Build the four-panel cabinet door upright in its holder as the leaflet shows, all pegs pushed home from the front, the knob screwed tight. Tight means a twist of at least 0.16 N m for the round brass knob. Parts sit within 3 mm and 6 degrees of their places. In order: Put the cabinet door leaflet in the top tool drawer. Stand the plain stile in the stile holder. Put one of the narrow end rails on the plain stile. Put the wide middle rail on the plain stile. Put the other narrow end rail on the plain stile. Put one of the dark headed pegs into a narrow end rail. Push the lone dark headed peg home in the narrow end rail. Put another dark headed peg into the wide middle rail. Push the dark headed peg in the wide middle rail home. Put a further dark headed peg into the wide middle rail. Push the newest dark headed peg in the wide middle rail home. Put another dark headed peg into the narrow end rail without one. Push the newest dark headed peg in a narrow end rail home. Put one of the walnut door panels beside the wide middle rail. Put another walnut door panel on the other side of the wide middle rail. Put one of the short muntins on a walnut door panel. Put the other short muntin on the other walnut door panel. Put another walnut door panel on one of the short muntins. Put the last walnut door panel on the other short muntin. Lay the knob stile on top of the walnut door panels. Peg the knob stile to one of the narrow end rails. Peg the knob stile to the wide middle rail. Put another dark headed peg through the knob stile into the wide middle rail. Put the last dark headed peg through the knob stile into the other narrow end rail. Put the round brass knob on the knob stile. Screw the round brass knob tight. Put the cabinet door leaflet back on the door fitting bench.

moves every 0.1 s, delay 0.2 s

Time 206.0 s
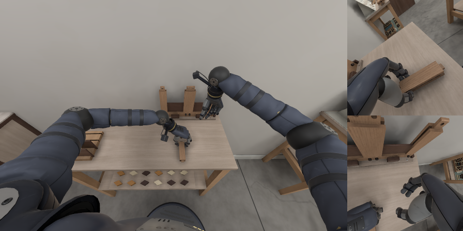C548 R538610350466588467563547562033t515523624i523572625m506571626r490540566l479539560e594571293 L511651334500599490400500500027t515475625i524433626m506432625r490460566l479461559e414581320 E512547

Lt500493498i499504499m500501499r500500499
Lt501487498i499505499m500502499r500500497l501500498
Lt501487497i499506498m500504498
L500498500i499507498m500505498r500500497l501500497
L500490500r500500497
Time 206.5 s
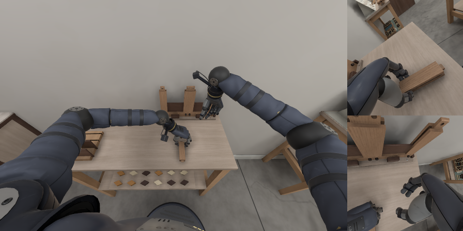C548 R538610350466588467563547562033t515523624i523572625m506571626r490540566l479539560e594571293 L511651334500599490400500500025t515474624i524434626m506433625r490460565l479461559e414581320 E512547

L500481501500499499500m500505499l501500498e495488502
L502477503502495495500r500500497l500500498
L505477506504490490500
L508478510507485485500r500499497l500500498
